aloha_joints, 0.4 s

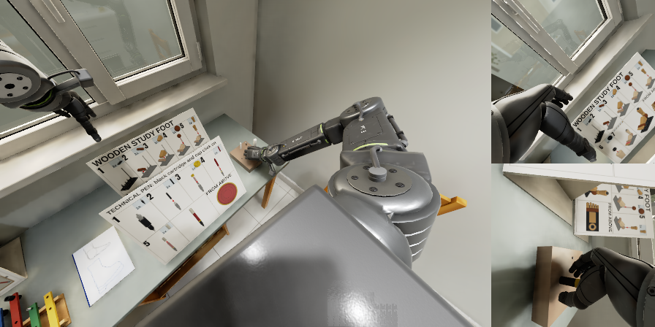R joints 60 67 -112 96 -21 -26 61, 484 -368 55, 40 -42 -81, 69 72 -3, 37, tips 13 15 104, 18 64 105, 4 64 105, -10 66 102, -24 64 92. L joints 123 29 -112 101 81 -67 74, 564 75 442, 0 0 -100, -100 0 0, 81, tips 13 10 103, 18 -89 104, 3 -90 105, -11 -90 102, -24 -88 86. Torso joints 792. Base. Head -36 55. Camera 112 -44 711, 46 -34 -82, -59 -81 0
[2.144, 0.510, -1.962, 1.761, 1.416, -1.166, 1.296, 1.00, 0.013, 0.010, 0.103, 0.018, -0.089, 0.104, 0.003, -0.090, 0.105, -0.011, -0.090, 0.102, -0.024, -0.088, 0.086, 1.047, 1.161, -1.954, 1.684, -0.367, -0.448, 1.057, 0.46, 0.013, 0.015, 0.104, 0.018, 0.064, 0.105, 0.004, 0.064, 0.105, -0.010, 0.066, 0.102, -0.024, 0.064, 0.092, 0.792, 0.000, 0.000, 0.000, -0.630, 0.965]

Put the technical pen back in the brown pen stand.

[2.144, 0.510, -1.962, 1.761, 1.416, -1.166, 1.296, 1.00, 0.013, 0.010, 0.103, 0.018, -0.089, 0.104, 0.003, -0.090, 0.105, -0.011, -0.090, 0.102, -0.024, -0.088, 0.086, 1.045, 1.171, -1.961, 1.732, -0.359, -0.488, 1.042, 0.47, 0.013, 0.014, 0.105, 0.017, 0.065, 0.105, 0.004, 0.064, 0.105, -0.010, 0.066, 0.102, -0.023, 0.066, 0.092, 0.792, 0.000, 0.000, 0.000, -0.630, 0.965]
